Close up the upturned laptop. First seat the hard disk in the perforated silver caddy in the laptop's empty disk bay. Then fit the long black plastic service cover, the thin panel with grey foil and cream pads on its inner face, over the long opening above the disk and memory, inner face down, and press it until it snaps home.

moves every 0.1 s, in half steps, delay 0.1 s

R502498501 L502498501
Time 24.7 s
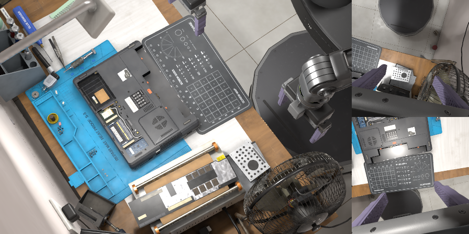C570 R497830440500600500442500582110e561741491 L565830366500600500558500418110e645740384

R512510479499500504500 L491484496500496504500
R527528446495500509500 L473462492504490512500
R537540426492500510500 L462448488504486517500
R539542421492500510500 L459444484504484519495
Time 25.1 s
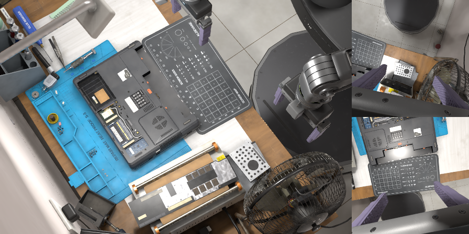C570 R500834432496600498442500582110e562741490 L561824365494600501562505421110e645740384

R539540421491500512500 L457450484505484519500
R539540421491500512500 L456456485505484519491
R539540421491498512500 L454466485504486519500
R538542423491498512500 L453474484504486519487
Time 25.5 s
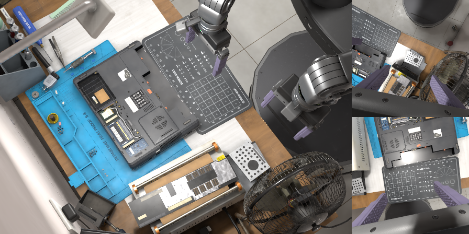C570 R509844414488599492442500582110e562741484 L551814361480598503569517430096e645740384

R538542423491500512500 L451482483505484519500
R538540423491500512500 L451490483504484519482
R538540423492500510500 L450494481504484519500
R538540424492500510500 L450496481504486519481
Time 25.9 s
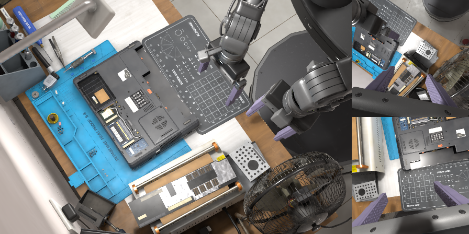C570 R517853397480597486442499581110e564743472 L540811357466594503574529439070e643740383

R537538426492498510500 L449496483505486519500
R538538429492498510500 L449496483505484519482
R535538430493500508500 L447496482504484519500
R534538434493500506500 L447496482504484519482
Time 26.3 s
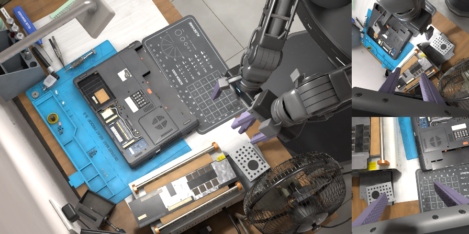C570 R526863380473595481442499581110e569747458 L528811352453588502576541449043e639741381

R533536436496500505500 L449496483504484519500
R534534438496500505500 L450496481504486519481
R534534438496498505500 L450496481504486519500
R534536438 L449494483505484519500
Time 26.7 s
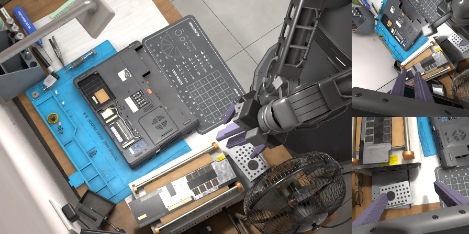C570 R533871366470593479442499581110e575754444 L516810347442581499575553459016e634743380

R525526456497500503500 L462496488503488514500
R511510483
hold
L500496504499500502500
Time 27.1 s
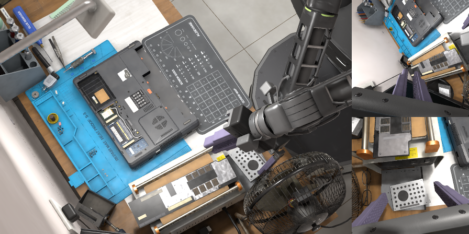C570 R537876357468592478442499581110e579760436 L510810344436577497573559466015e631744379

hold
L501498503
hold
hold
R500496504 L502496507
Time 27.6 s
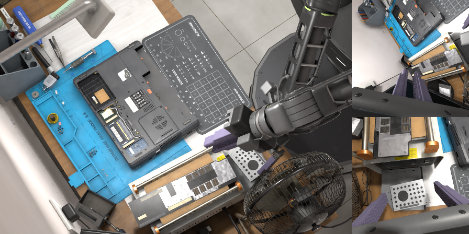C570 R537876358468592477441500581110e579760436 L510810345435576497572560466015e631744379

hold
R500496504
hold
hold
R502524494
